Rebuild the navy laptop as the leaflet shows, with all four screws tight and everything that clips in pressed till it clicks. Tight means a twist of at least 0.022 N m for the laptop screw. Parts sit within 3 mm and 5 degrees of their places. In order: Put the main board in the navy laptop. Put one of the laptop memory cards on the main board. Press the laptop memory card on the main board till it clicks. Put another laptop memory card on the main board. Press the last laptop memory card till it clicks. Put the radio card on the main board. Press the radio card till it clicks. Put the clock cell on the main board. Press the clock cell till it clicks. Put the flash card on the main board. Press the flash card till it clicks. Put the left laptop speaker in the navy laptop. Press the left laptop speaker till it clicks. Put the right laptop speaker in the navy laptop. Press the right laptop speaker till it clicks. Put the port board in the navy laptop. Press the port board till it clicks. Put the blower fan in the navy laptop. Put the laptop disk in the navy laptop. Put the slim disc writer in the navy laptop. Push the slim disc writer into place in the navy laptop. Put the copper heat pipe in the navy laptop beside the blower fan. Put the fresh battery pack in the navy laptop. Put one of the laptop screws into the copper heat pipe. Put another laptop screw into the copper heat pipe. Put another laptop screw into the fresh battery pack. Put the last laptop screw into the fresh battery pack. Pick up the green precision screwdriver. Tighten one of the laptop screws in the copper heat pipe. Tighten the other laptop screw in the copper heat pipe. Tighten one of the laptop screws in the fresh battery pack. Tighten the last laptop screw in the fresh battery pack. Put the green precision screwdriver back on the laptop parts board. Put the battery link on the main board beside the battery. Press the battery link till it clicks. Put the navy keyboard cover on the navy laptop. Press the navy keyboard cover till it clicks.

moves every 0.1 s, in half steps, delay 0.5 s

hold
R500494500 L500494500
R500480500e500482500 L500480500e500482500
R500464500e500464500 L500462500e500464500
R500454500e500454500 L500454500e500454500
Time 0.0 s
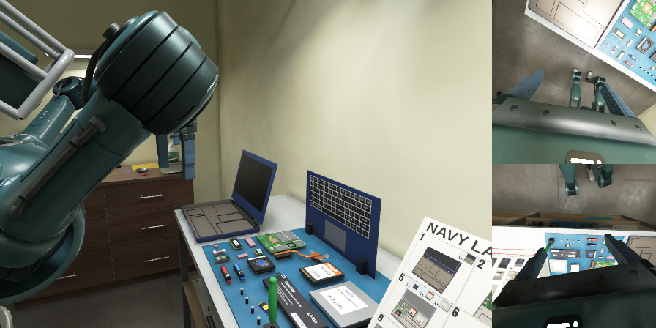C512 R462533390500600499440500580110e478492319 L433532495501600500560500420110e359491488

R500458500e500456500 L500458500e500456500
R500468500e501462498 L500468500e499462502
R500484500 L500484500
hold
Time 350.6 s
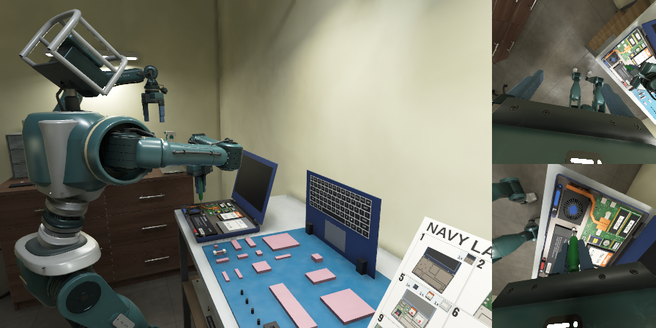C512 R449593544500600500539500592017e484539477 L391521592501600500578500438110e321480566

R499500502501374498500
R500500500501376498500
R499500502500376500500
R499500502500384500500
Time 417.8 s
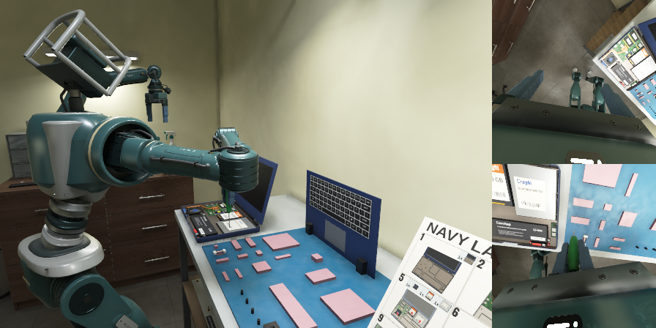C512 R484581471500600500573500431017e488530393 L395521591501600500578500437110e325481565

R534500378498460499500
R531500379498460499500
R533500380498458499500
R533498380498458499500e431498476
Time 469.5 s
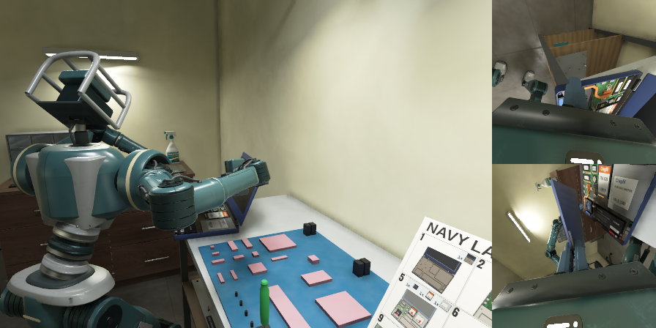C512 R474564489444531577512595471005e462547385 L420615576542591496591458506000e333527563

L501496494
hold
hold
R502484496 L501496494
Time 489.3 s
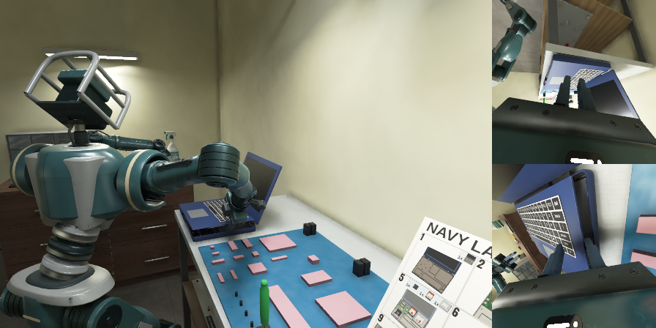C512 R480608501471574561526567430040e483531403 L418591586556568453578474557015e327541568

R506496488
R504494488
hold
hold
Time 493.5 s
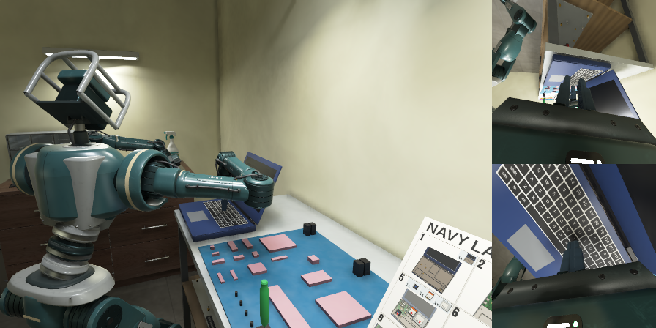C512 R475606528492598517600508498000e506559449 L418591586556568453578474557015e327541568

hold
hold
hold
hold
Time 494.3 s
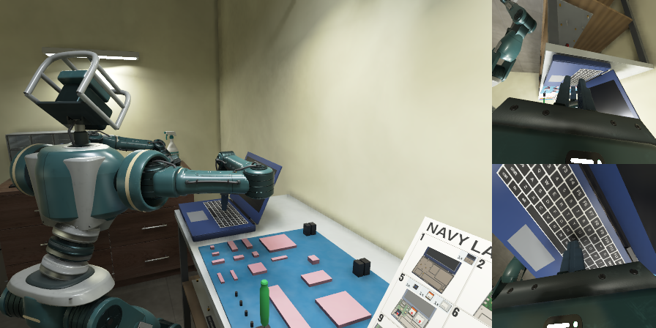C512 R475606528492598517600509498000e507554449 L418591586556568453578474557015e327541568

R430502518484456487500e487488599
R443504515486464488500
R466510509492478494500
R485516503
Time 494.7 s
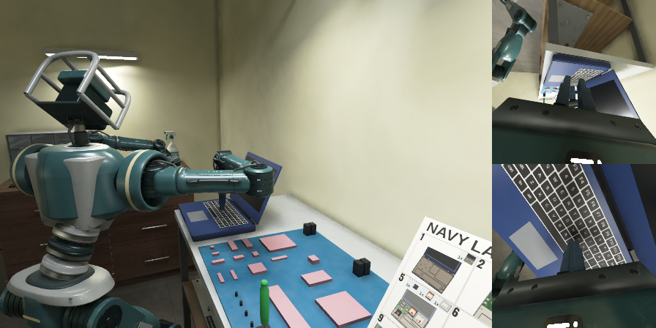C512 R469606530493599511599506510000e507554457 L418591586556568453578474557015e327541568

R498512499500498500500
R500506500
hold
hold
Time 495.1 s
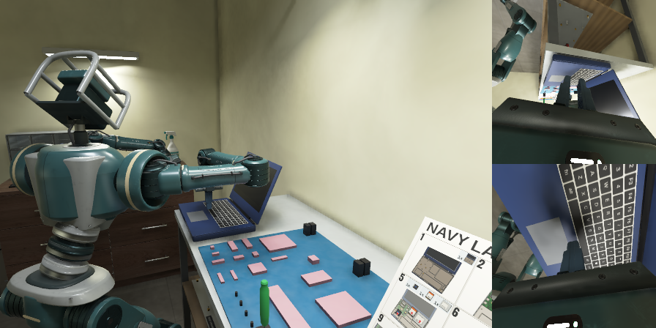C512 R457607533500600500594500535000e504552474 L418591586556568453578474557015e327541568

hold
R500510500
R501520498
R501522498
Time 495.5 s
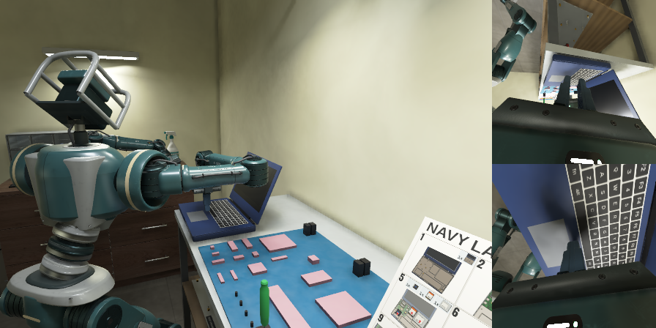C512 R457609533500600500593500536000e504553474 L418591586556568453578474557015e327541568

R500516500500502500500
R500510500
hold
hold
R500506500
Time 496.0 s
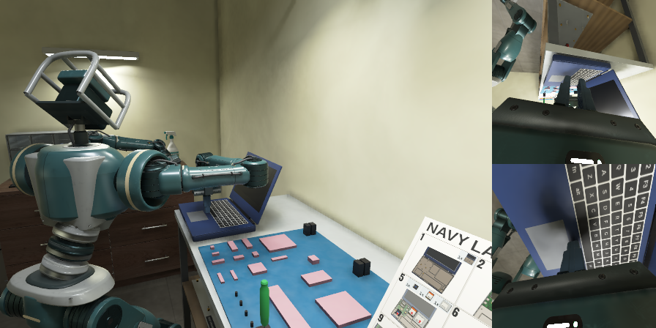C512 R457612532500600500593500536000e504554474 L418591586556568453578474557015e327541568

R500512500
R500518500
R500526500
R500530500
R500534500
hold
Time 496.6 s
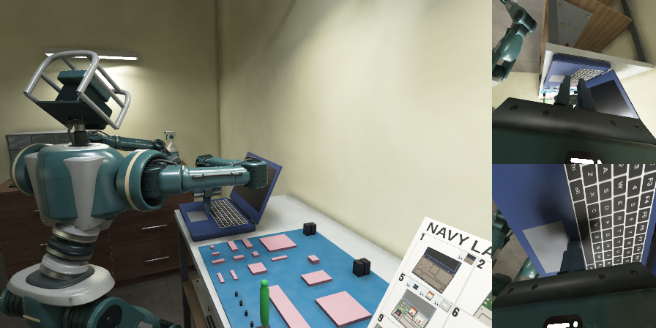C512 R457613533500600500594500535000e504554474 L418591586556568453578474557015e327541568

hold
hold
hold
hold
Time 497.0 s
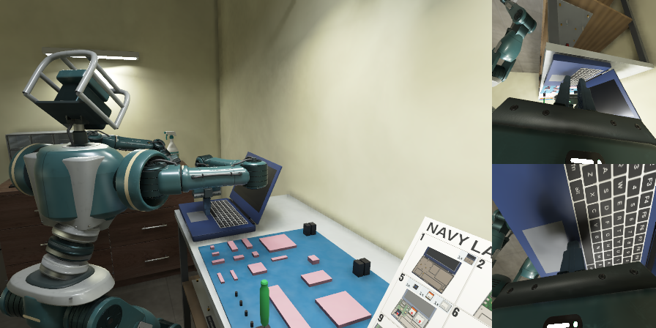C512 R457613533501600501594499535000e504555475 L418591586556568454578474556015e327541568

R500518500
R500498500499500502540
R503464499501500503540
R508430502504500502540
R527408509512500504535
R548404520520500508500
R562400523526498511500
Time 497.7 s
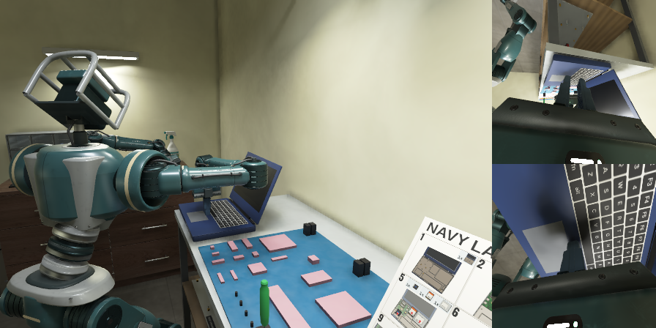C512 R457613533500600500594500535000e504555475 L418591586556568453578474557015e327541568

R566398525528498510500
R568396526528500510500e503480450
R569396527528500510500
R569394527528500510500
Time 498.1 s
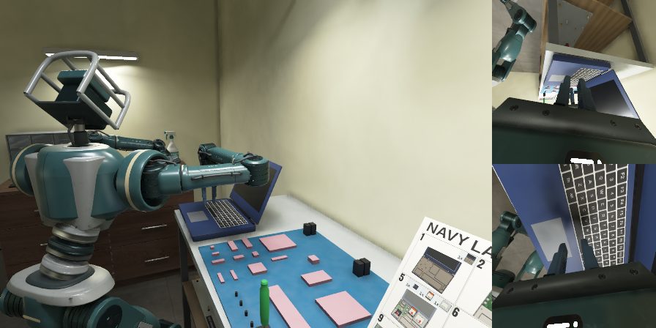C512 R462596535497600507594500535036e505550468 L418591586556568453578474557015e327541568

R569398527528500510500
R572410526527500509500
R577428529520500508500
R583454532513500505500
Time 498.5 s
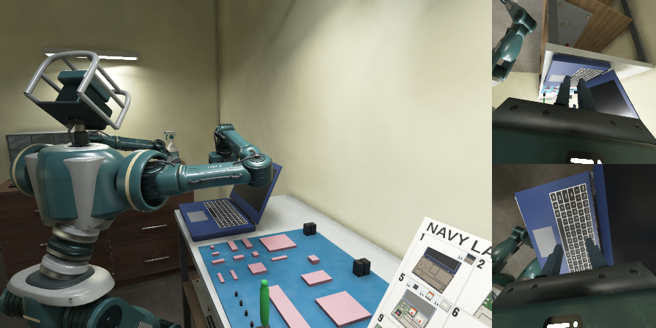C512 R476574540489595528593500536044e506547458 L418591586556568453578474557015e327541568

R588476534
R586494533
R578506531
R553520523
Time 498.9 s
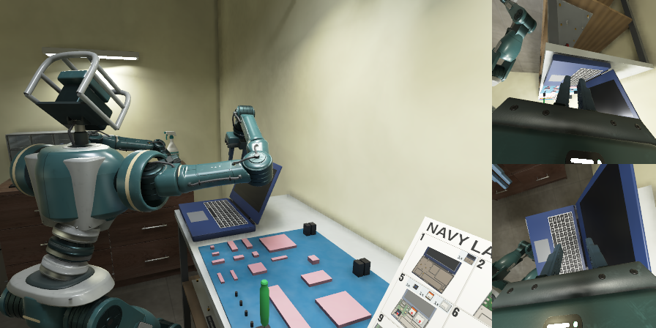C512 R492555546482588544593501536044e506545457 L418591586556568453578474557015e327541568

R528532512
R510540503
R503544499
R492532498
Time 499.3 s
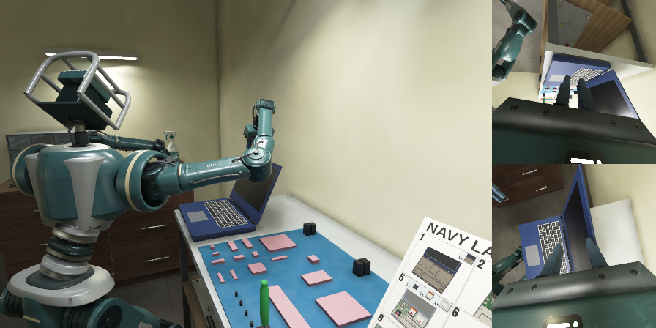C512 R509552553481586547593501537044e505543464 L418591586556568453578474557015e327541568

R487518495
R481504493
R481500493
R481496493
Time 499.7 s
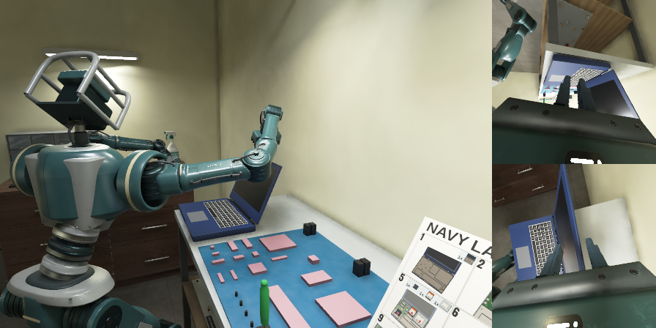C512 R513560554482587547593500536044e506546463 L418591586556568453578474557015e327541568

R478494491
R478494491
R479494493
hold
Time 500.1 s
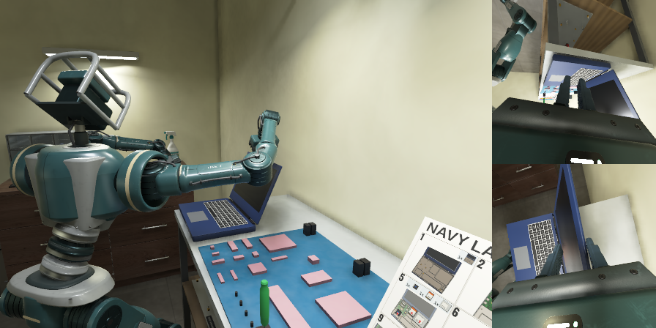C512 R511562553482586547593499536046e506547461 L418591586556568453578475557015e327541568

hold
hold
hold
hold
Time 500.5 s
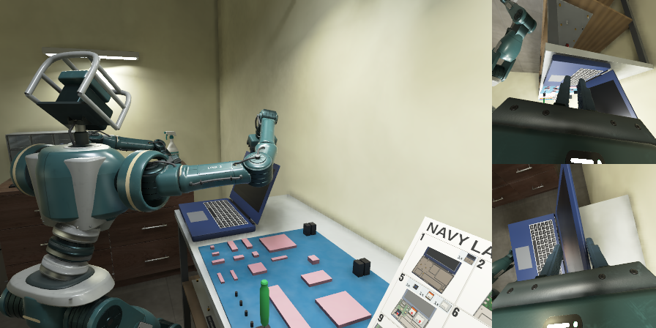C512 R508561552483586547594499535046e506547460 L418591586556568453578475557015e327541568

R484498496
R480496494
R477494493
R475494492
R473494491
R475494492
R477496493e500492496
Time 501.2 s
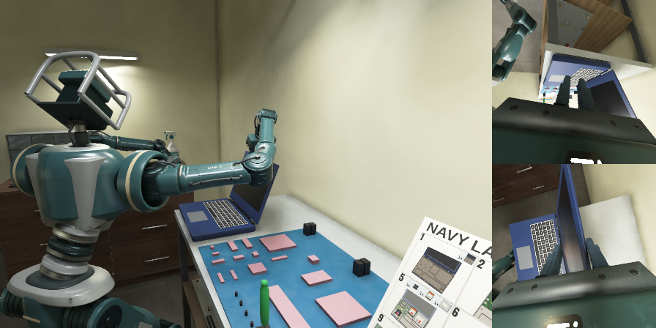C512 R507561552483586547594499535046e506547459 L418591586556568453578475557015e327541568

R479496493
hold
hold
hold
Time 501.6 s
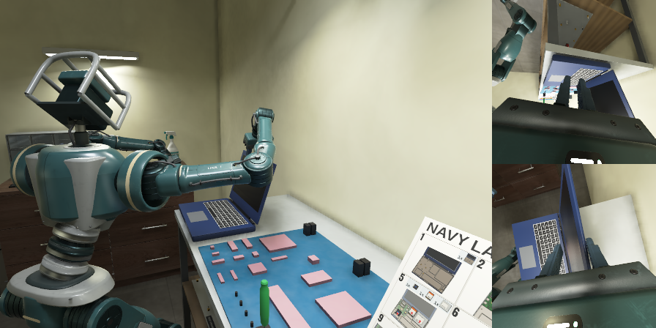C512 R504560551483586547594499535046e506547458 L418591586556568453578474557015e327541568

R497496501 L491486504500500500540
R505488503 L484474514500500500540
R510470498 L477464522500500500540
R509452491 L476460524500500500540
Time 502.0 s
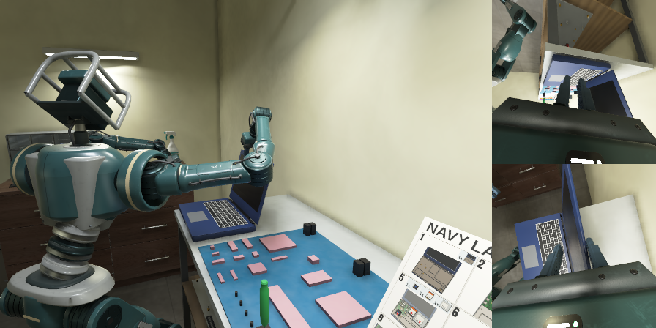C512 R503559550483586547594499535045e506546457 L418591586556568453578474557015e327541568

R505438482 L476458524500500500540
R495434475500500500536 L477458522500500500540
R478448464 L480462521500500500540
R460466450 L483468516500500500537
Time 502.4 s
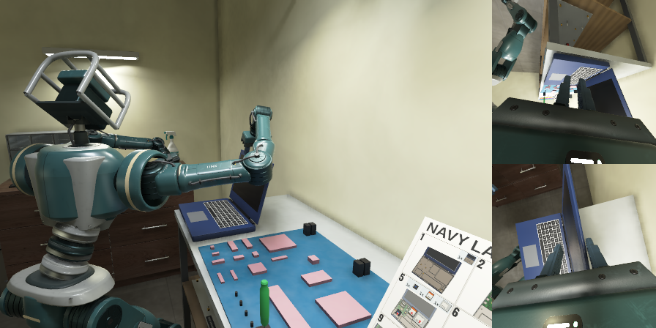C512 R504556550482587547593500536044e506545459 L415587589556569453578475557016e326539567

R445476438 L491484509
R434480432 L496494503
R432484431
R435486435
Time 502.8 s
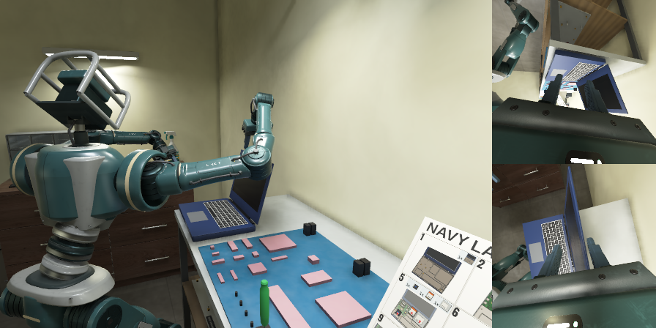C512 R502544545482586547593500536058e506542460 L410578594556569453578475557052e325537567

R448488448
R466492465
R483496485
hold
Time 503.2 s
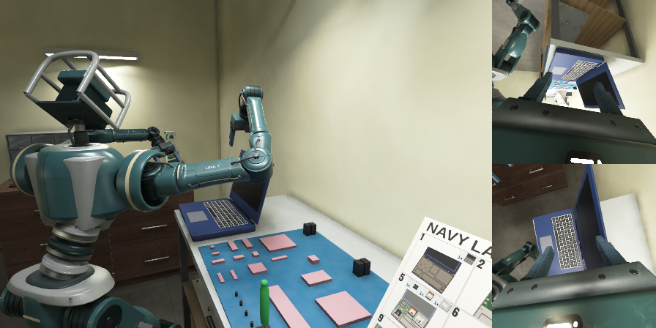C512 R490539531482586547593499536080e506543451 L409576595556568453578475557080e325536567

R500500500
hold
hold
hold
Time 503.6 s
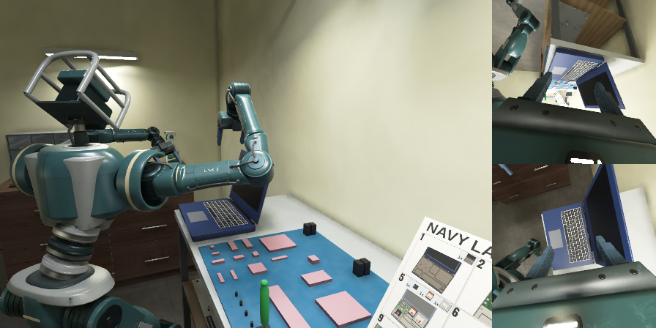C512 R482538523482586547593500536080e506544447 L409576595556568453578475557080e325536567

hold
hold
hold
hold
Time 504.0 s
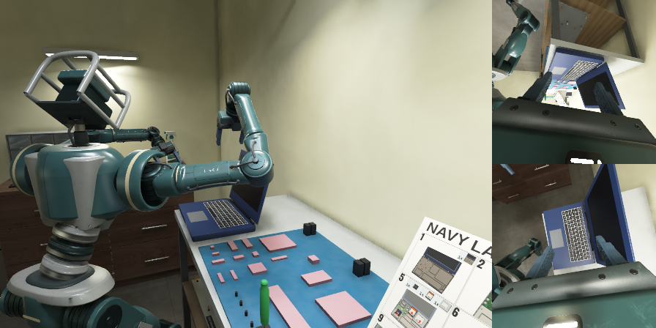C512 R482537523482587547593500536080e506544447 L409576595556569453578475557080e325536567

hold
hold
hold
hold
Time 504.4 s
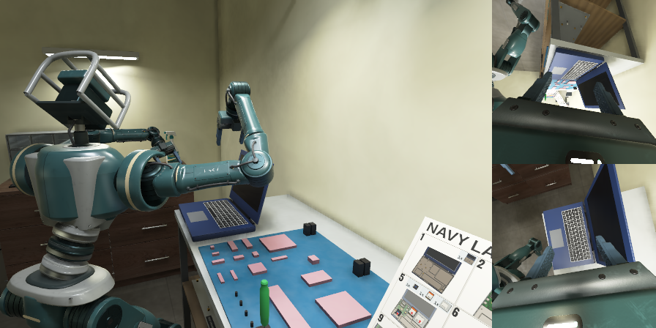C512 R482538523482587547593500536080e506544447 L409576595556569453578475557080e325536567

done
